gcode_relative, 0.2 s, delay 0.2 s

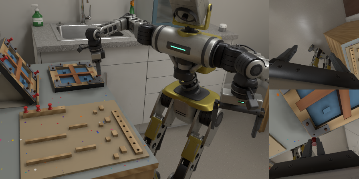R 163 -442 85, -11 9 -99, -65 -76 0, 15. L 330 370 204, 0 0 -100, 42 -91 0, 110. Base. Camera 1069 597 671, -68 -58 -45, -67 74 6

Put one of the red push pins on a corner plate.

T1 G91 G1 X-0.4 Y0.0 Z-7.2 A0.0 B0.0 C0.0 S0.0
